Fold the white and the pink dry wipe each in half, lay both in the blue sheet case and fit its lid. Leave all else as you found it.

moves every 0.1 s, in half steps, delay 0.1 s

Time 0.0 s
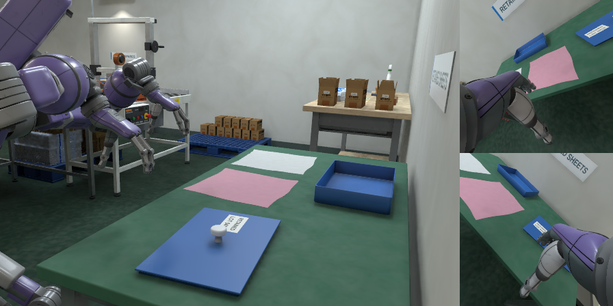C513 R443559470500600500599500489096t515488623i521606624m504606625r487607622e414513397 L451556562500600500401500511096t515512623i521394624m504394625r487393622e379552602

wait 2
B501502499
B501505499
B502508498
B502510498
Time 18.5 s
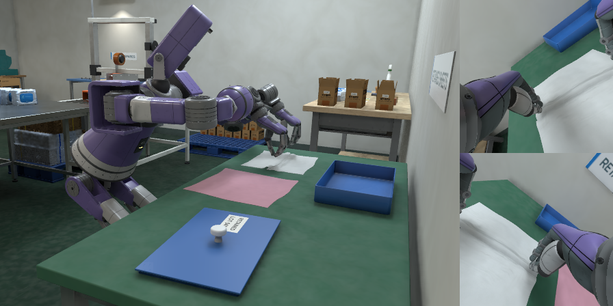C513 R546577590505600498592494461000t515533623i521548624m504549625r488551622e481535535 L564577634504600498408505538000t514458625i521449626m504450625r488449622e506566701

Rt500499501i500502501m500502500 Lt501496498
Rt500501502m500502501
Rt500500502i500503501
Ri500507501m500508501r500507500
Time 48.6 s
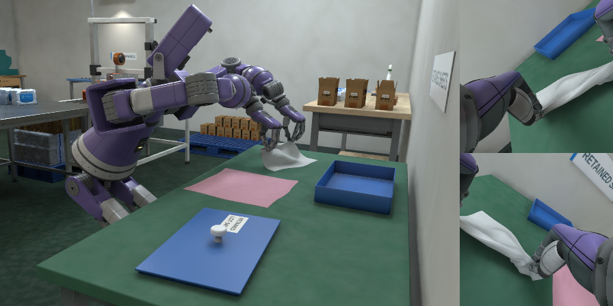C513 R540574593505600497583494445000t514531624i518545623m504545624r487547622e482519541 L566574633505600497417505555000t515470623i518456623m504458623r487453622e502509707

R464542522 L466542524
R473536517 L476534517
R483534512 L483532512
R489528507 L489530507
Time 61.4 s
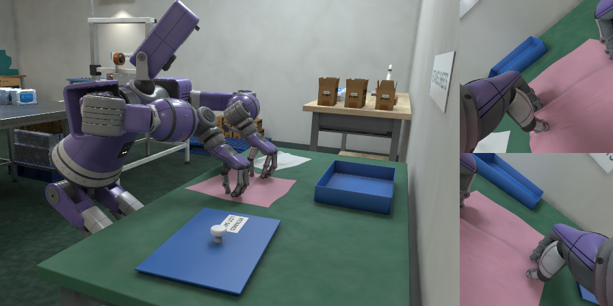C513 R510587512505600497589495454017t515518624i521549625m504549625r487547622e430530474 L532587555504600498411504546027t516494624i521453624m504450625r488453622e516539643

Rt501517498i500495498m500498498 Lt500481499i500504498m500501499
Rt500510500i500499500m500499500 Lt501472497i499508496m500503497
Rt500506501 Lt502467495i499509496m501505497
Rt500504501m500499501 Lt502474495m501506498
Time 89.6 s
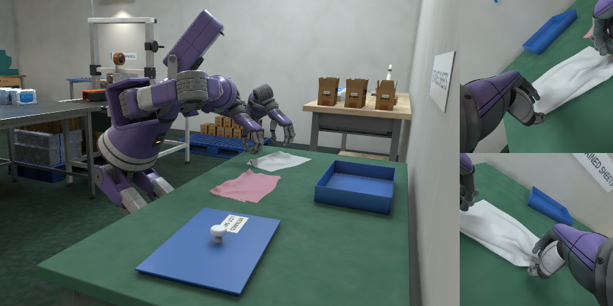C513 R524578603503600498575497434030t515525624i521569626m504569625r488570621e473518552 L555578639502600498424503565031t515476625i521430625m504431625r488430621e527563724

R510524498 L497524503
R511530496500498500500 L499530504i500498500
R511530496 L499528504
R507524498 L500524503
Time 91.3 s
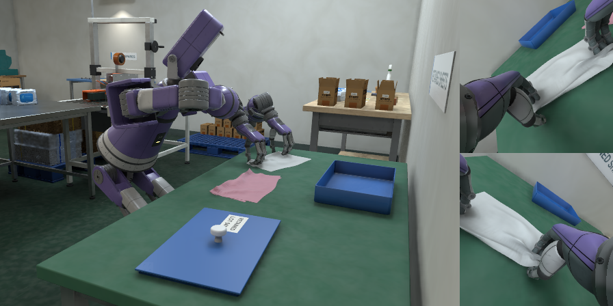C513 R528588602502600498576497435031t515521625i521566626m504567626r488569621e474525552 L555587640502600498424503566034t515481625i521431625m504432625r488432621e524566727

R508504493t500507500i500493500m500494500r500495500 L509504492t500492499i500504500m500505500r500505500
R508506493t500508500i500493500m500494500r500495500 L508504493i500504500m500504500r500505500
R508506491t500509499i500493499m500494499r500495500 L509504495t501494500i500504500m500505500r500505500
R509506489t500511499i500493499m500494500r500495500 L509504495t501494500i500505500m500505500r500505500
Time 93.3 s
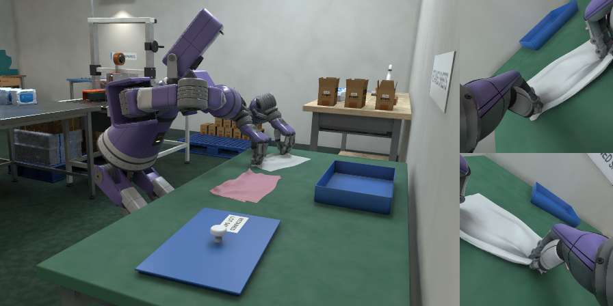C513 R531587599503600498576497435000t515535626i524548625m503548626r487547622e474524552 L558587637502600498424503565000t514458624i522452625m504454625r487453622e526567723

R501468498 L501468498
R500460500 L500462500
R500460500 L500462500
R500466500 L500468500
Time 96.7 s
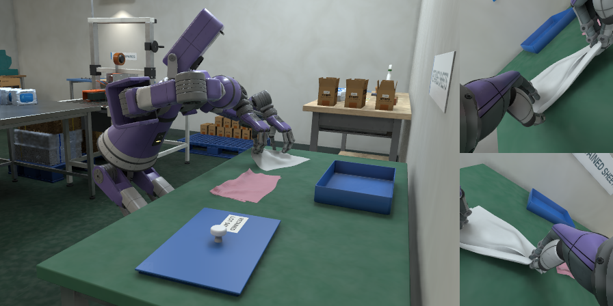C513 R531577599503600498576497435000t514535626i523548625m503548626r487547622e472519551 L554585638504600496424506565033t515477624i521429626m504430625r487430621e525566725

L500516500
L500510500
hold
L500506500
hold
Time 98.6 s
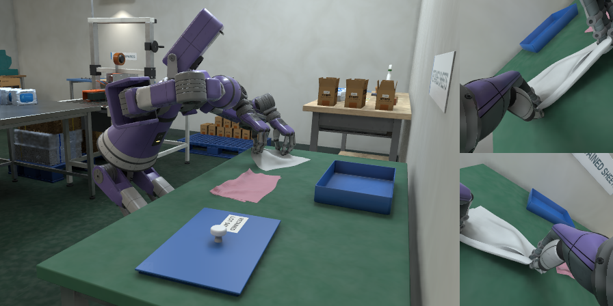C513 R531577599503600498576497435000t514535626i523548625m503548626r487547622e472519551 L557587635504600496424506565004t515469626i521450626m504449626r487447622e526568722

Lt500489499r500505500
Lt500488498
L501506498t500488498i499500500
Lt501483495i499506498m500504499
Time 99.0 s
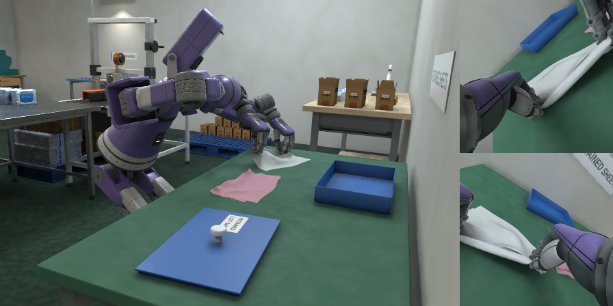C513 R531577599503600498576497435000t514535626i523548625m503548626r487547622e472519551 L557587635504600496424506565000t515465627i522451625m504452626r487453622e526568722

Lt502475491i498511496m501506497
Lt503470488i498514494m501508496
hold
hold
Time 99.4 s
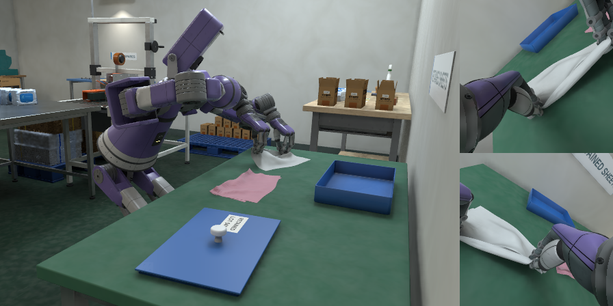C513 R531577599503600498576497435000t514535626i523548625m503548626r487547622e472519551 L557587635504600496424506565000t514464626i520452625m504453626r487453622e526568722

hold
hold
L500492500
L500478500
L500464500
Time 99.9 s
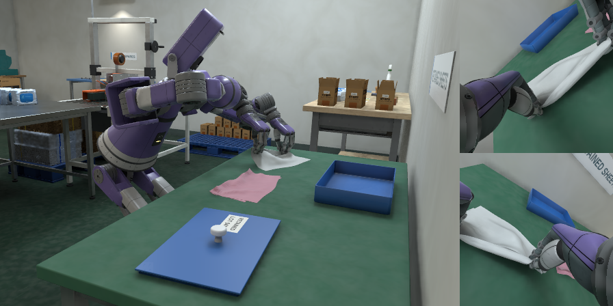C513 R531577599502600498576497435000t514535626i523548625m503548626r487547622e472519551 L557586635504600496424506565000t514463626i517451625m504453626r487453622e526568722

L500462500
L500464500
L500470500
L501480498
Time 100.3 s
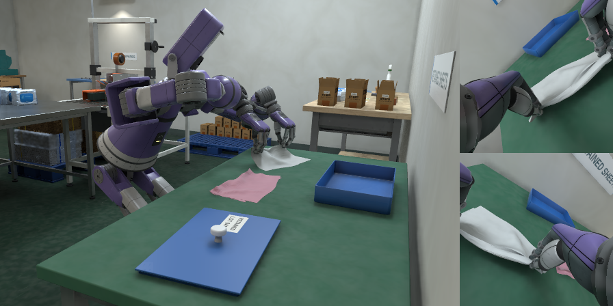C513 R531577599503600498576497435000t514535626i523548625m503548626r487547622e472519551 L557579635504600496425506565000t514463626i517451625m504453626r487453622e528566720

hold
L500498500
hold
R500498500 L500498500
R507484495 L507484495
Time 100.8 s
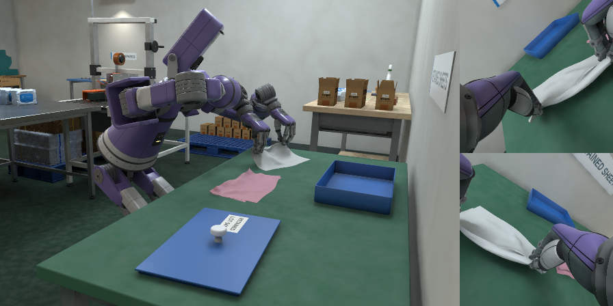C513 R531577599503600498576497435000t514535626i523548625m503548626r487547622e472519551 L557577635504600496425506565000t514463626i517451625m504453626r487453622e529565719

R512464489e492476501 L512466489
R519444482 L519446482
R523430480 L523432478
R526424477 L526424477e532462451
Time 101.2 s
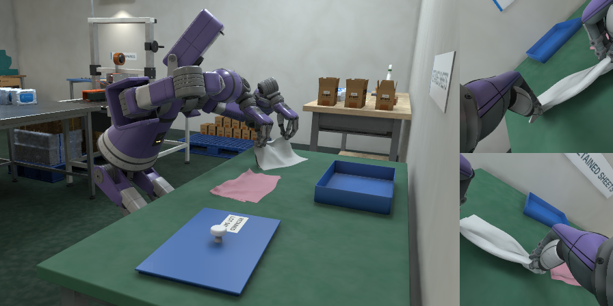C513 R534569596502600498576497435000t514535626i523548625m503548626r487547622e470515551 L560569632504600496425506565000t514463626i517451625m504453626r487453622e532564714

R526424474 L526422474
R524424468 L524424470501498498500
R521428458500496500500 L518428458500496500500e526448442
R513442439500494500500 L507442444500492500500e522444441
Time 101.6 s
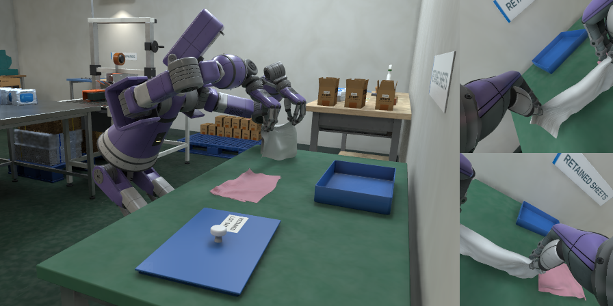C513 R539553590502600498576497435000t514535626i523548625m503548626r487547622e468509551 L565553626504600496424506565000t514463626i517451625m504453626r487453622e539555703

R503454423498490499500 L495452429498490499500e518442440
R494472405498486499500 L481472415498486499500e513450433
R485488398500484497500 L470488409500484500500e508450429
R480498394500484497500 L466496406500484500500e503448426
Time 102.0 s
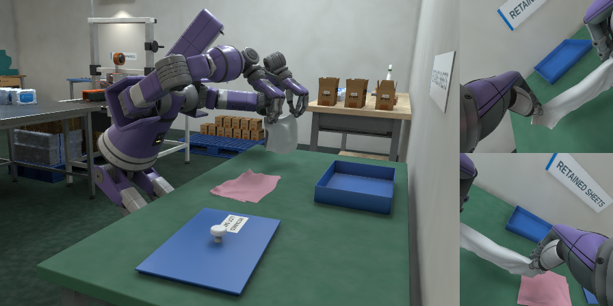C513 R539545573503600498581497442000t514535626i523548625m503548626r487547622e460508545 L563545611504600496419506558000t514463626i517451625m504453626r487453622e542544690

R479500393498484499500 L464498404500484500500e497452421
R480500394500484500500 L463500406500482500500e491462413
R480500394500484500500 L463502406500482500500e483456412
R481502402498484499500 L467502414498486499500e480464420
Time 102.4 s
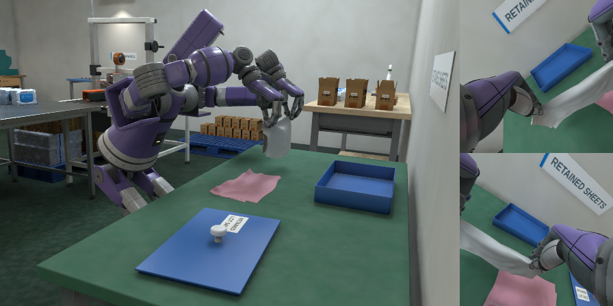C513 R535545551504600498587496451000t514536626i523548625m503548626r487547622e446513534 L556545591504600498412505548000t514463626i517451625m504453626r487453622e542534673

R482500417498486499500 L472498426498488499500e478476426
R486502437500490500500 L480500445500490500500e481488444
R493498458500494500500 L486500463500492500500
R496498479 L492500481
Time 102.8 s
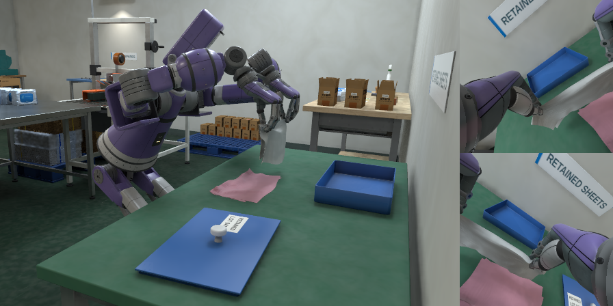C513 R532545535504600498591495460000t514536626i523548625m503548626r487547622e437518529 L551545577504600498409505540000t514463626i517451625m504453626r487453622e538528658

hold
R500500500
hold
hold
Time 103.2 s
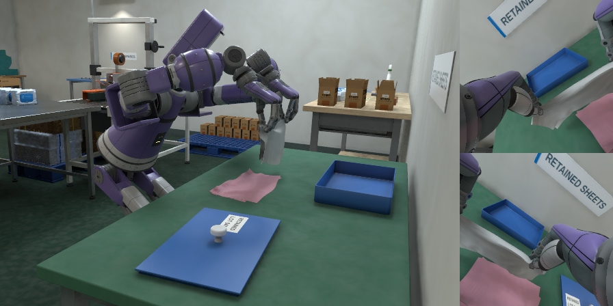C513 R532544533504600498592495460000t514536626i523548625m503548626r487547622e436518529 L550544576505600498408505539000t514463626i517451625m504453626r487453622e537528655

hold
B508502500
B522505500
B538510499
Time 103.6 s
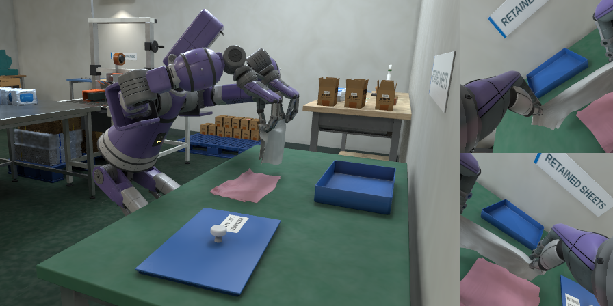C513 R533544533505600498592495460000t514536626i523548625m503548626r487547622e437518529 L551544576505600498408505539000t514463626i517451625m504453626r487453622e537528655

B548513499
B553514499
B549513499
B541510499
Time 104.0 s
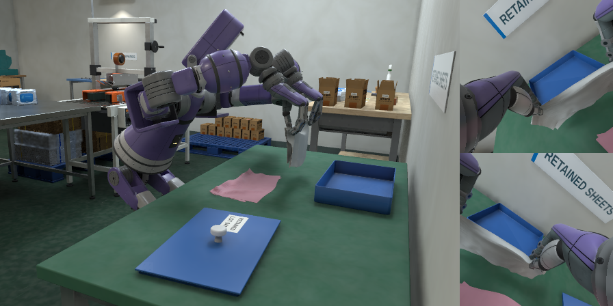C513 R553545527504600498591495460000t514536626i523548625m503548626r487547622e454518523 L571545569504600498408505539000t514463626i517451625m504453626r487453622e555528650

B527507499
hold
R493496502
hold
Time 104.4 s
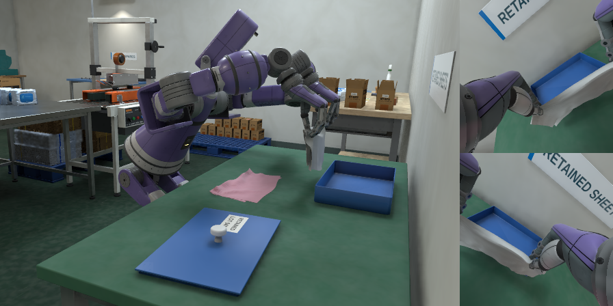C513 R563545524504600498591496460000t514536626i523548625m503548626r487547622e467518520 L581545566504600498408505540000t514463626i517451625m504453626r487453622e568528645

hold
hold
hold
hold
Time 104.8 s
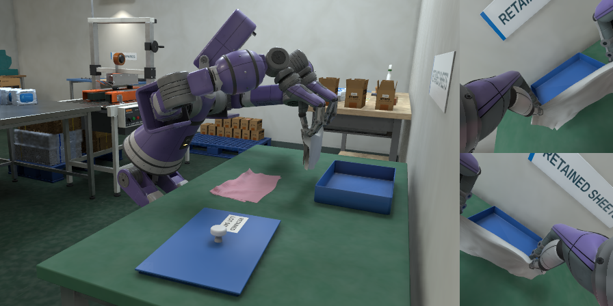C513 R562545524504600498591495460000t514536626i523548625m503548626r487547622e466518520 L580545566505600498408505540000t514463626i517451625m504453626r487453622e567528646

hold
hold
hold
hold
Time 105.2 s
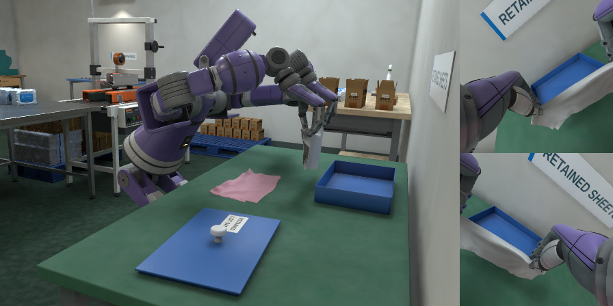C513 R562545524504600498591495460000t514536626i523548625m503548626r487547622e466518520 L580545566505600498408505540000t514463626i517451625m504453626r487453622e567528646

hold
hold
hold
hold
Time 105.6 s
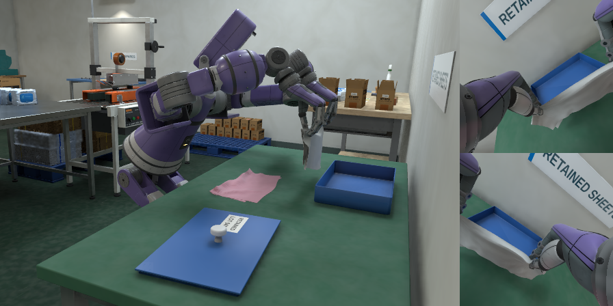C513 R562545524504600498591495460000t514536626i523548625m503548626r487547622e466518520 L580544566505600498408505540000t514463626i517451625m504453626r487453622e567528646

hold
hold
hold
hold
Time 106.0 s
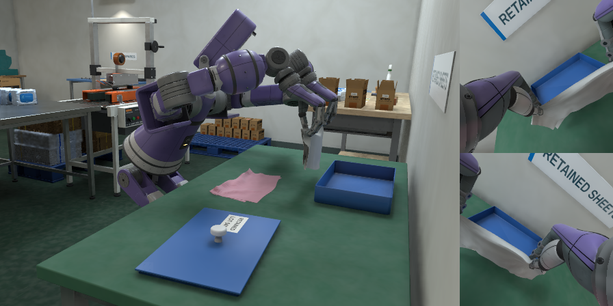C513 R562545524504600498591495460000t514536626i523548625m503548626r487547622e466518520 L580544566505600498408505540000t514463626i517451625m504453626r487453622e567528646

hold
hold
hold
hold
R512516494500500497500 L512516494500500497500
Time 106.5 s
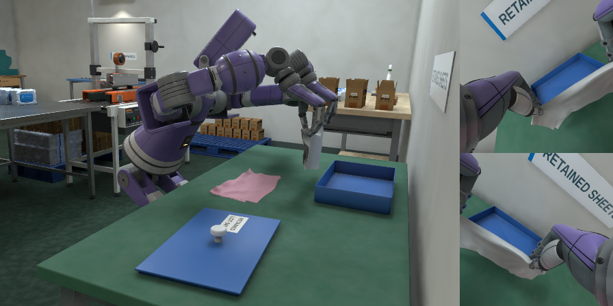C513 R562545524504600498591495460000t514536626i523548625m503548626r487547622e466518520 L580544566505600498408505540000t514463626i517451625m504453626r487453622e567528646

R524536489498500496500 L524536489498500496500
R538556482497500495500 L538556482497500495500
R546564478496500492500 L546564478496500492500
R552568477496500489500 L553568476495500491500
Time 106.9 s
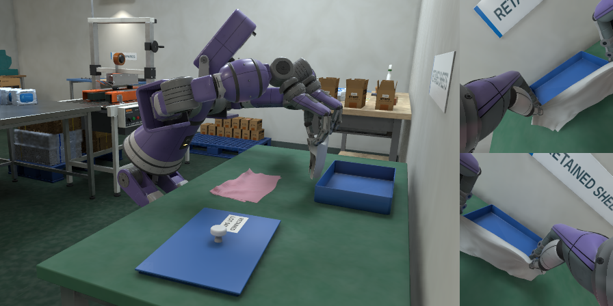C513 R567553521507600496591492460000t514536626i523548625m503548626r487547622e468522520 L586553563508600497409508540000t514463626i517451625m504453626r487453622e568532646

R556564476496500489500 L556564476495500491500
R560560474496500489500e534524509 L560560476496500489500
R560554474496500489500e537526512 L560554474496500489500
R549542478496500492500e534522512 L550544479495500491500
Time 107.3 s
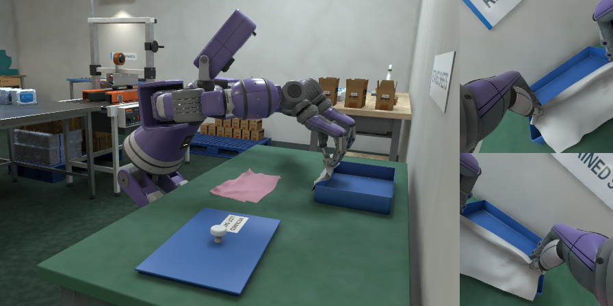C513 R579566516514599494590484460000t514536626i523548625m503548626r487547622e474528521 L598565558515599494409516540000t514463626i517451625m504453625r487453622e568539645

R537530483497500495500 L537532483
R520514491 L520514491498500496500
hold
R500500500500500497500
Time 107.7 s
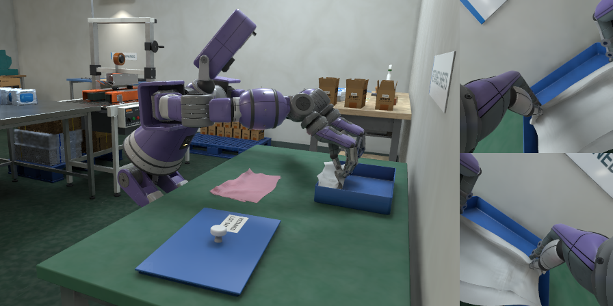C513 R586571513517598492590481461000t514536626i523548625m503548626r487547622e480532523 L604571555518598493410520539000t514463626i517451625m504453625r487453622e567543643

hold
hold
hold
hold
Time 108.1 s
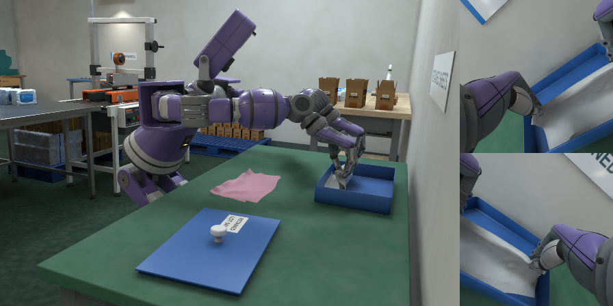C513 R586571513518598492590480461000t514536626i523548625m503548626r487547622e480532523 L604571555518598492410520539000t514463626i517451625m504453625r487453622e567543643

R512508494498500499500 L512510494498500499500
R527518489498500496500 L527520489497500495500
R542530483498500493500 L542530483496500492500e494508488
R550534479496500492500 L550534479496500492500
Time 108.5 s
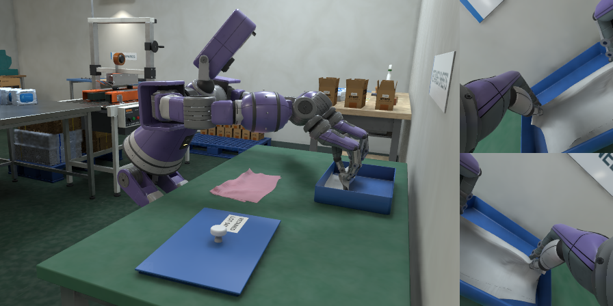C513 R589573512520598492589478461000t514536626i523548625m503548626r487547622e482533524 L608573554520598491411522539000t514463626i517451625m504453625r487453622e566544643

R549534478496500492500 L550532479496500492500
R542528480497500495500 L542528483
R537524483498500496500 L538524485498502496500
R534520486 L534520486
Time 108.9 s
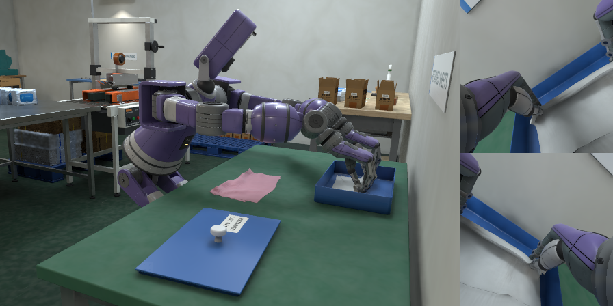C513 R599580507524596490588474462000t514536626i523548625m503548626r487547622e490538528 L618580550524596489412526539000t514463626i517451625m504453625r487453622e564546638

R531520487 L530518485
R526516487498502499500 L526514487
R516508493 L516508493
R505502497
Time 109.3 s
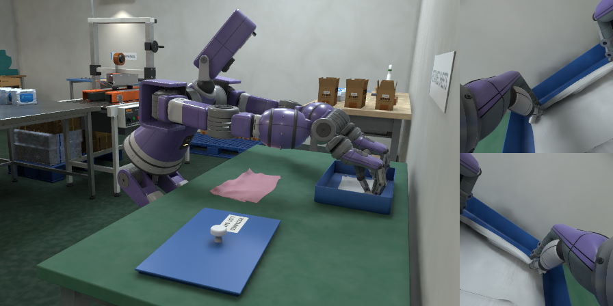C513 R605583505525596489588473461000t514536626i523548625m503548626r487547622e498541535 L624583547525596489412527539000t514463626i517451625m504453625r487453622e560546632

hold
L500500500
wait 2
R500500500t502521492i498494497m501499498r500505500 Lt503480492i503507497m500500498r500495501
Rt501504497i499510502m500510500r499514501 Lt501497497i503495500m499489500r499486501
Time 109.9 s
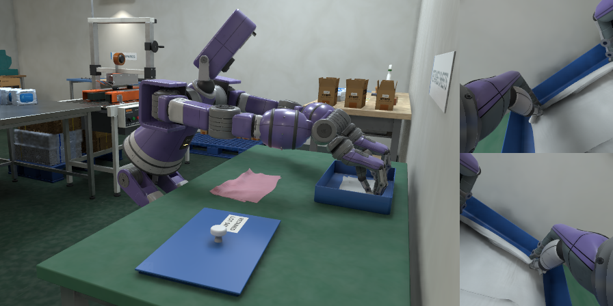C513 R605583505525596489588472461000t514536626i523548625m503548626r487547622e499542536 L624583547525596489412527539000t514463626i517451625m504453625r487453622e560546631

Rt501493498i499516501m501516500r499517500 Lt501508498i502486501m500485500r500484501
Rt501490499i500518501m501515500r501512500 Lt500511499i501484500m500485500r501489499
Rt500488500i499515498m501511500r501509499 Lt500512500i501486500m500488500r501491499
Rt500495500i499507499m500505500 Lt500506500i501494499m500494500
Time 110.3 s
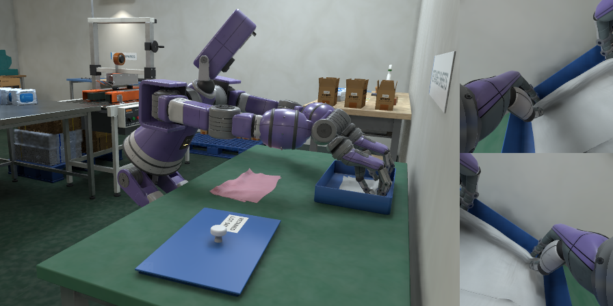C513 R605583505525596489588472461014t515532624i522560626m504562625r487562622e499542536 L624583547525596489412527539013t515468624i520439626m504439625r487438622e560546631

Ri499501499m500501500r500503500 Lt500501500i500499500
Ri500499500
hold
R500498500 L500498500
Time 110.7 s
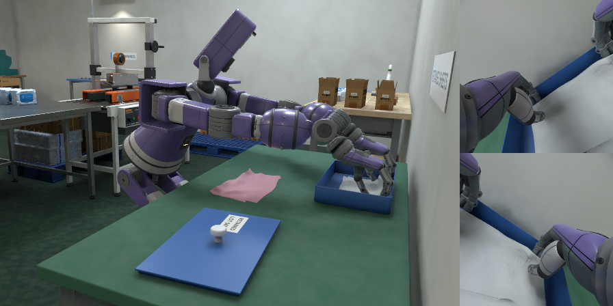C513 R605583505525596489588472461025t515527624i521567625m504566625r488567622e499542536 L624583547525596489412527539024t515473624i521433625m504434625r488433622e560546631

hold
R500496500 L500496500
R497484500 L496484502
R493468502 L493466502
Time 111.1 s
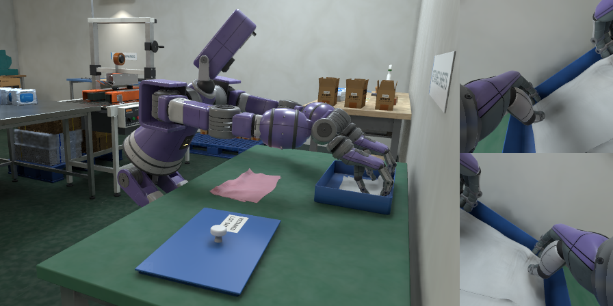C513 R605583505525596489588473461024t515527624i521567625m504566625r488567622e499541536 L624583547525596489412527539024t515473624i521434626m504434625r488433622e560546631

R491452505e484470487 L489452504
R489446507e484466487 L489448504
R489452504 L491454505
R492466504 L492464504
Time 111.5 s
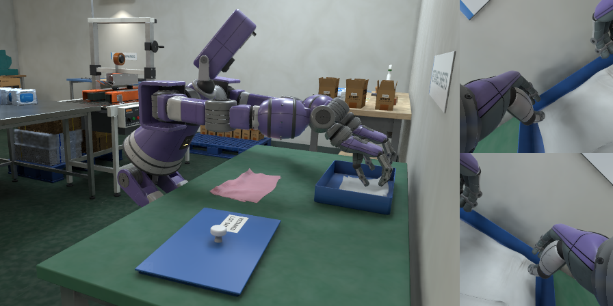C513 R603573506525596489588472461024t515527624i521567625m504566625r488567622e496536533 L622573548525596489412528539024t515473624i521434626m504434625r488433622e561543633

R496482502 L496482502
R500494500
hold
hold
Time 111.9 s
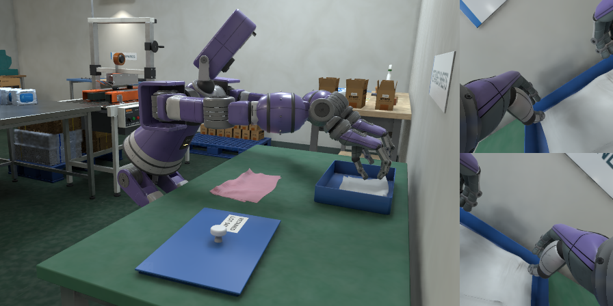C513 R603570506525596489588472461024t515527624i521567625m504566625r488567622e495534532 L621570548525596489412527539024t515473624i521434626m504434625r488433622e562541634

R480498502t500497500i500503500m500504500r500503500 L482498503t500503500i500497500m500497500r500497500
R458496505502500501500t500496500i500504500r500504500 L459496506500500503500t500504500i500496500m500496500r500496500e512496520
R431494509502500504500 L434494509502500504500
R413494512502500507500 L414492511503500505500
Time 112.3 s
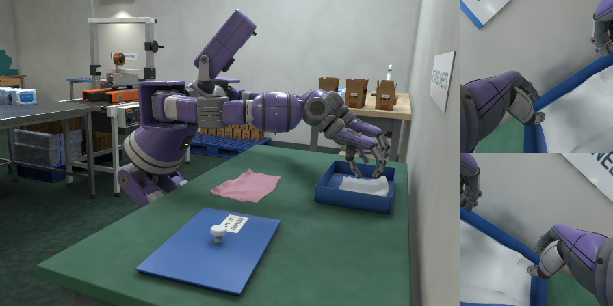C513 R597569506525596489588473461030t515524624i521570625m504569625r488570622e491534529 L616569549524596489412527539030t515475624i521431626m504431625r488430622e563541636

R396494514504500508500 L399496514504500508500
R391494515505500509500e397488458 L395494516504500508500
R385494515505500509500e398488464 L389494516504500508500e504498508
R387496516504500508500e399492472 L389496516504500508500e500496500
